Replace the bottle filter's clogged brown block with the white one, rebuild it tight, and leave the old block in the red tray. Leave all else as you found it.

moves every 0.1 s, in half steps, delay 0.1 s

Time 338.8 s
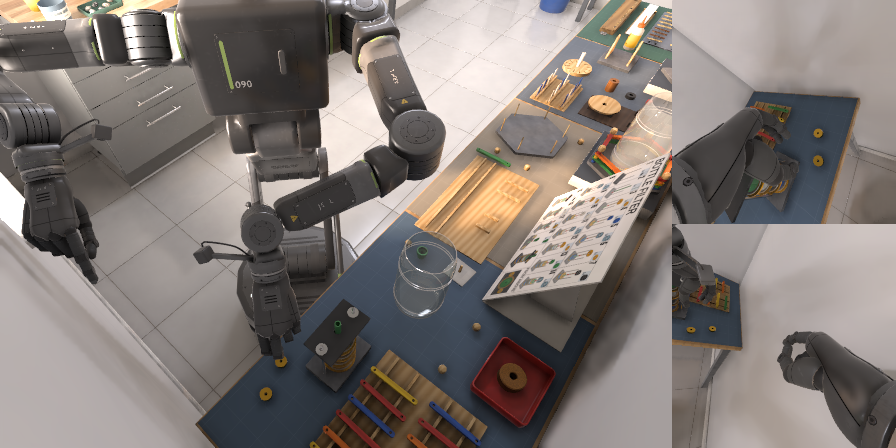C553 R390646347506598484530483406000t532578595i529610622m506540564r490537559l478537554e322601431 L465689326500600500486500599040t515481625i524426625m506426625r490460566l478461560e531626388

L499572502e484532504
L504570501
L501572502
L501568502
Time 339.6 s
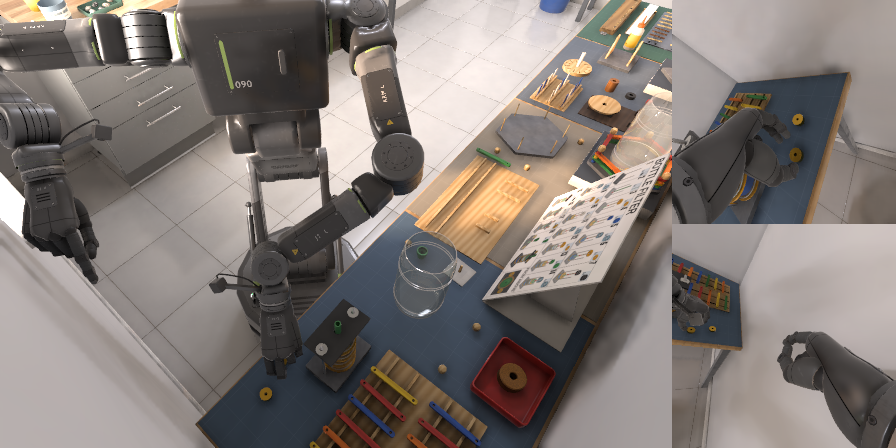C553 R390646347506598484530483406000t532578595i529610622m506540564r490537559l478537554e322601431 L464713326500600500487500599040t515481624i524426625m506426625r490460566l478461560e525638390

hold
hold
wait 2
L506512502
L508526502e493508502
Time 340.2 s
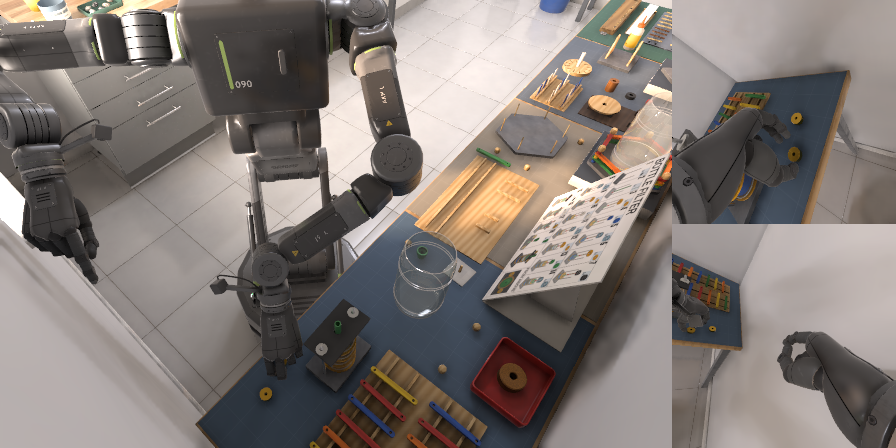C553 R390646347506598484530483406000t532578595i529610622m506540564r490537559l478537554e322601431 L465714325500600499487501599040t515481624i524426625m506426625r490460566l478461560e525639391

L508532502
L504528501
L501518502
hold
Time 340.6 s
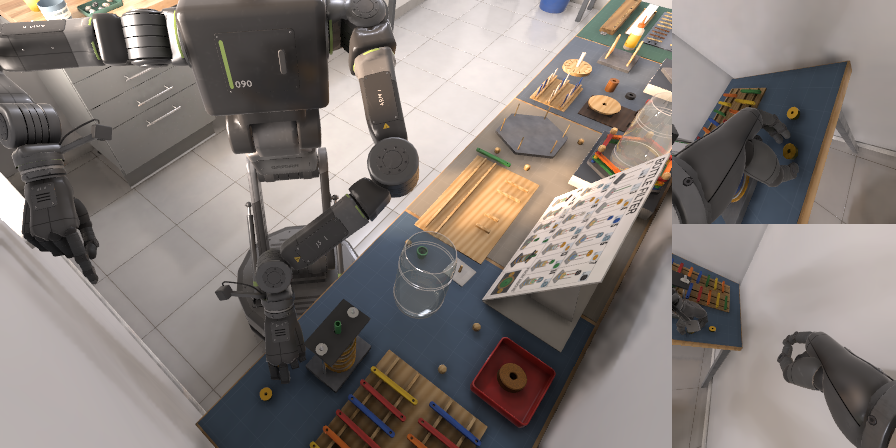C553 R390646347506598484530483406000t532578595i529610622m506540564r490537559l478537554e322601431 L465720326500600500487500599040t515481624i524426625m506426625r490460566l478461560e524641391

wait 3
Lt500497500i500503500m500503500
Lt500492500i500508500m500509500
Lt500488500i500512500m500512500
Lt500498500i500501500m500501500
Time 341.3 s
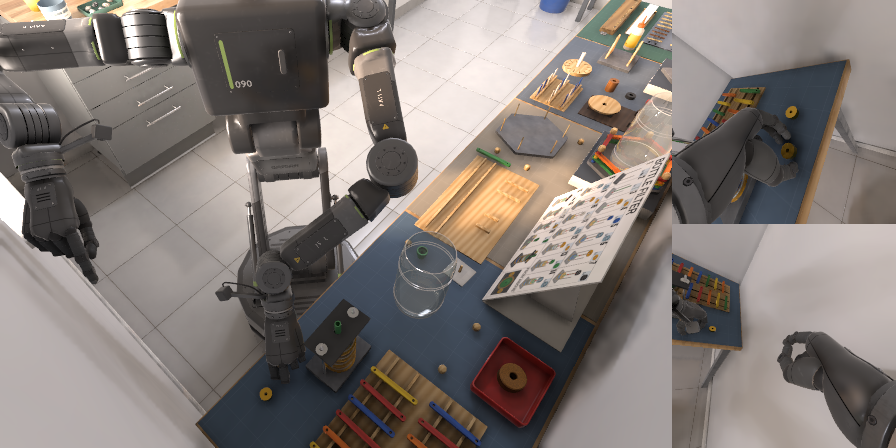C553 R390646347506598484530483406000t532578595i529610622m506540564r490537559l478537554e322601431 L465720326500600500487500599030t515476624i524431625m506431625r490460566l478461560e524641391

Lt500493499i499503499m500503499r500500498l501500498
Lt501489497i499505498m500504498r500500497
Lt501488497i499507499m500507498l501500497
Lr500500497
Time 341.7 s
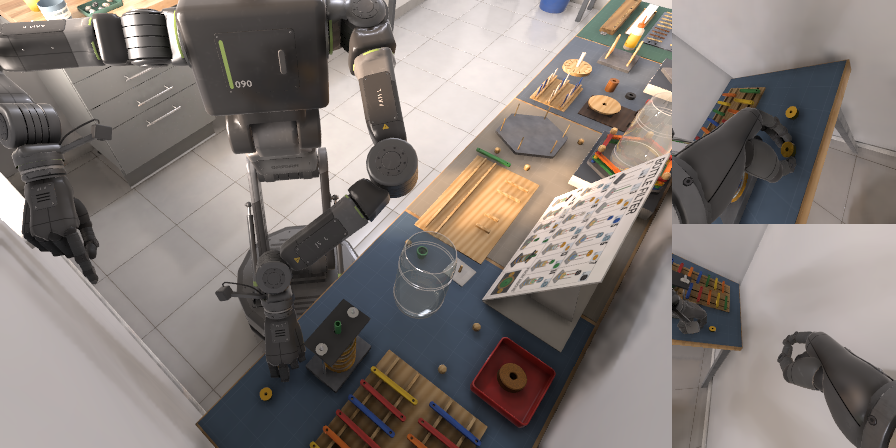C553 R390646347506598484530483406000t532578595i529610622m506540564r490537559l478537554e322601431 L465720326500600500487500599020t515470624i523434625m506435625r490460564l479461558e524641391

Li499506499r500500497l501500497
L501496502
L501486502t500495499i500504499m500502500r500500497l500500498
L502470501l500500498
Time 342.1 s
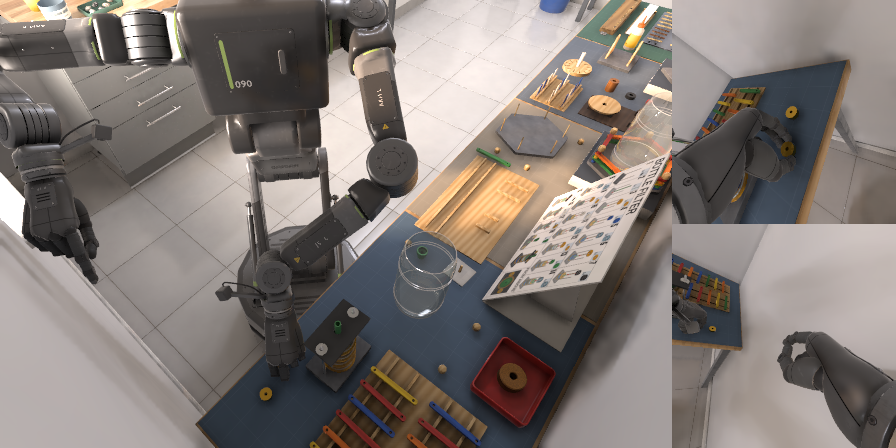C553 R390646347506598484530483406000t532578595i529610622m506540564r490537559l478537554e322601431 L465720326500600500487500599019t515470624i523435625m506436625r490460561l479461555e524641391

L502452501r500499497l500500498
R505498504 L502440501t501493499i499505499m500503499l500499498
R517506507 L501436502e515464490
R535518509 L501436502
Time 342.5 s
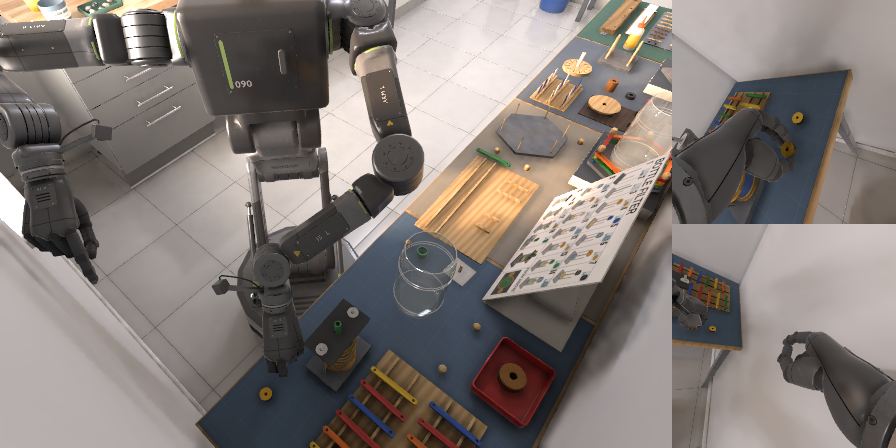C553 R390646347506598484530483406000t532578595i529610622m506540564r490537559l478537554e322600431 L465710325500600499487501599020t515470624i524435625m506436625r490459558l479460553e527636390

R560536514 L503436503t501492498i499505499m500504499r500499499l500499499
R582548518500502500500 L504436501
R596556522 L502434501i499506499r500499499l500499499
R602560522500502500500 L501434502r500499499l500499499e506462491
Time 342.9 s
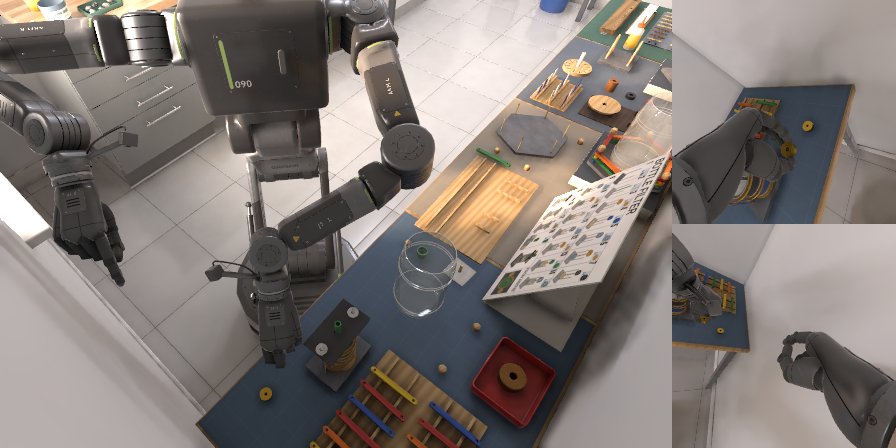C553 R403654349505599484529483406000t532578595i529610622m506540564r490537559l478537554e327597419 L465698326500600499487501599019t515470624i524435626m507436625r490458557l478459552e530629389

R602562522500502500500 L503432503502498501500t502492498
R599560523e578504397 L509432505500494500500r499499499
R601560525498502499500 L520430510500482500500
R601560523 L534434513500472500500
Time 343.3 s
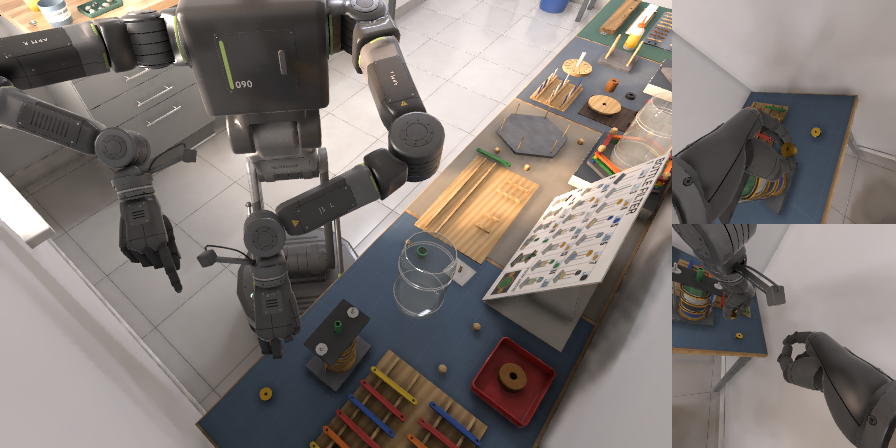C553 R423667353505599484528483406000t532578595i529610622m506540564r490537559l478537554e342598398 L466685326500600499484501599019t516470624i524435626m507437625r490457556l478458551e533622388

R601562523500504500500 L542438514500464500500
R602562522 L545448516500460500500t501489497i499506498
R599560523 L545462516500460500500i499507498m499504498
R599560523 L545474516500460500500e506484500
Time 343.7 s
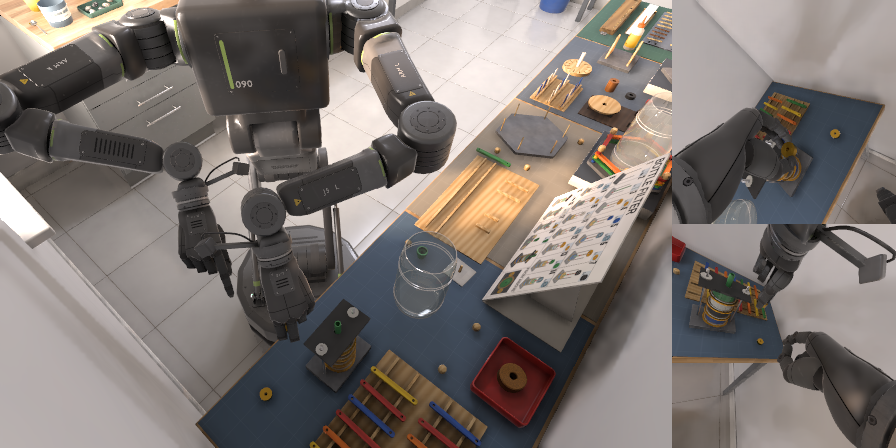C553 R443680357504599484526483405000t532578595i529610622m506540564r490537559l478537554e364608382 L474674329500600499460500591019t516470624i524435626m507437625r489457556l478458551e536618388

R598558522500502500500 L544482514500460500500
R599560523e619554468 L545488516500460500500
R599560523498502499500e615556480 L545494516502460501500
R599562523498502499500 L545498516502460501500
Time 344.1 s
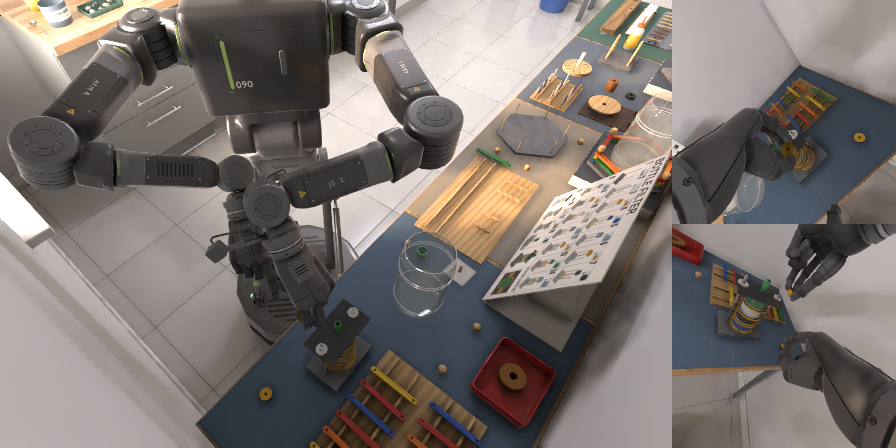C553 R463692362504599484525483405000t532578595i529610622m506540564r490537559l478537554e386619375 L483671331500600499436500577019t516470624i524435626m506437625r489457556l478458551e538617388

R598560521 L543498516500460500500
R597560518500502500500 L543498516501460498500
R588554503 L543496516501460498500e508494502
R572548486 L543496516500462500500e508480500
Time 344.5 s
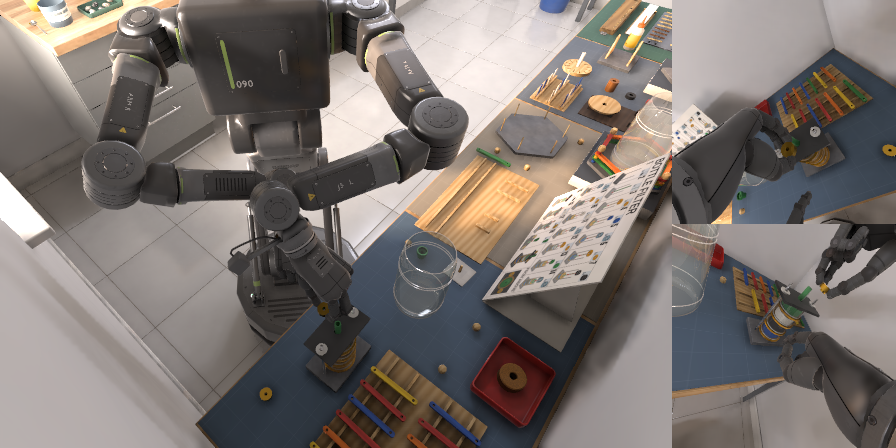C553 R483705365504599483524483404000t532578595i529610622m506540564r490537559l478537554e407631376 L492671334500600500417500556018t516470624i524435626m506437625r489457556l478458551e539617389

R547534465 L541496515500462500500e508472500
R527526455 L541498515500462500500e506476500
R509526465499502498500 L536500512501466498500e506480502
R502532486 L528500510501472498500e504480501
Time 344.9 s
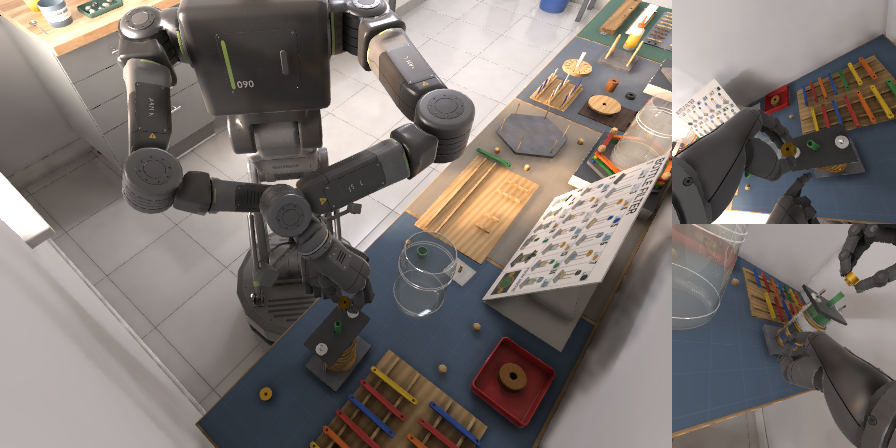C553 R492712358503599483524483404000t532578595i529610622m506540564r490537559l478537554e414635379 L501671337500600499405500532018t516470624i524435626m506437625r489457556l478458551e542613390

R498532499 L514496508500484500500t500489497m501502499e502484501
R497532503e497530510 L505498505e500492500
R497522503e495526509
R498520501e495524509
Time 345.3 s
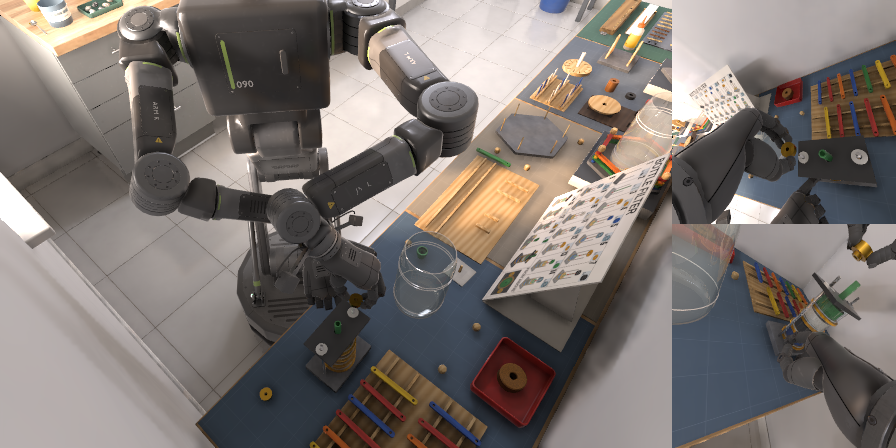C553 R492719357504598483523483404000t532578595i529610622m506540564r490537559l478537554e414640381 L504671338500600500403500523019t514470624i524435626m507436625r489457556l478458551e542611390

R498514499e498518508
R498516501e497520510
Re496514505
Ri501498501
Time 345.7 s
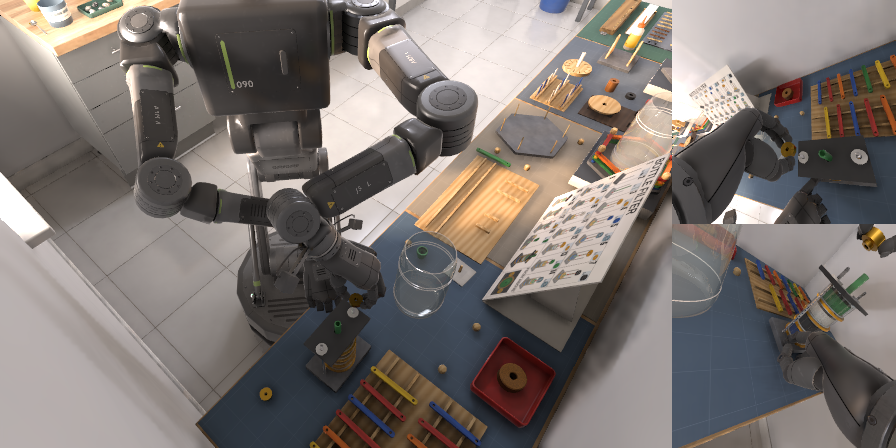C553 R492721357505598482523481404000t532578595i528612621m506540564r490537559l478537554e413643382 L504671338500600500403500523019t514470624i524435626m507436625r489457556l478458551e542610390

Ri501497501 Lt503490497i499508497m499504499
Ri501496501
hold
Ri501496502
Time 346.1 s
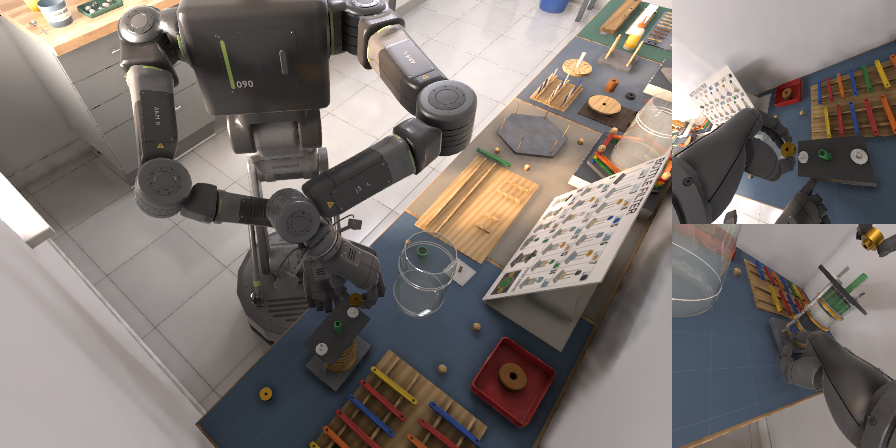C553 R492721357505598481523480405000t532578595i529611620m506540564r490537559l478537554e413644382 L504671338500600500403500523019t515470624i524436625m506437625r489457556l478458551e542611390

hold
Ri500496502
Ri500495502
R498508501
hold
Ri500495502
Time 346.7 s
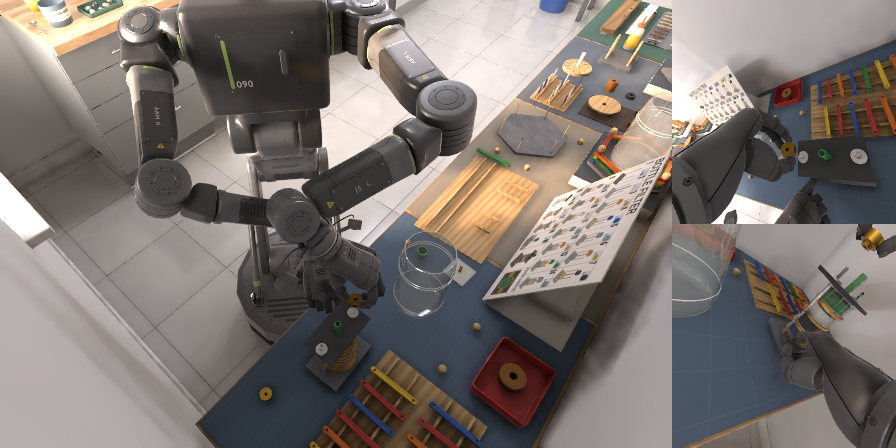C553 R492721357505598481523480405000t532578595i529611621m506540564r490537559l478537554e413644382 L504671338500600500403500523019t515470624i524436625m506437625r489457556l478458551e542611390

hold
L496498501
Ri500494502
hold
Ri501494502
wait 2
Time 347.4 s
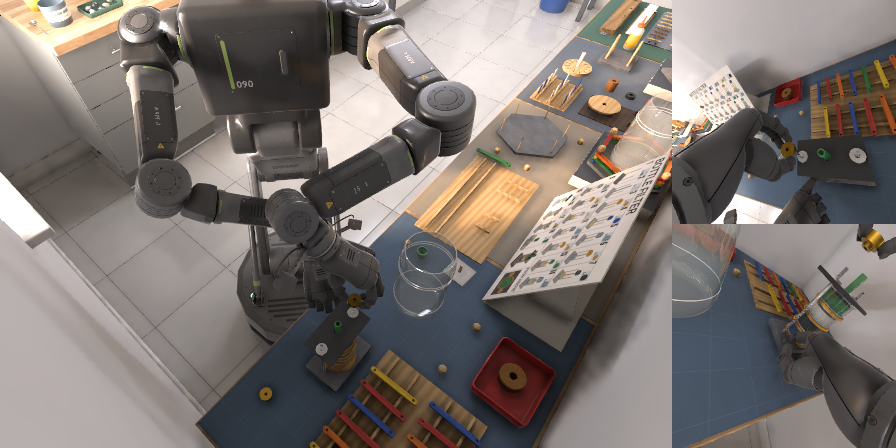C553 R492721357505598481523480405000t532578595i529610621m506540564r490537559l478537554e413644382 L504671338500600500403500523019t515470624i524436625m506437625r489457556l478458551e541611389

L498508501
Ri500494502 L498518501e496500499
L498524501e494496498
L498522501e491496495
L498520501e496502499
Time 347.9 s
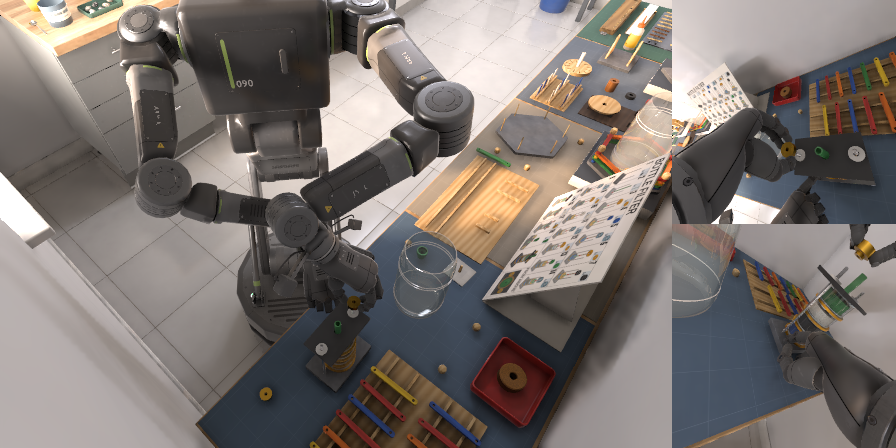C553 R492721357505598481522480405000t532578595i529610621m506540564r490537559l478537554e413643382 L503675338500600500403500523019t515470624i524436625m506437625r489457556l478458551e540610389

L499516502e498506499
L500510500
Ri500494502 L499516502
L499514502
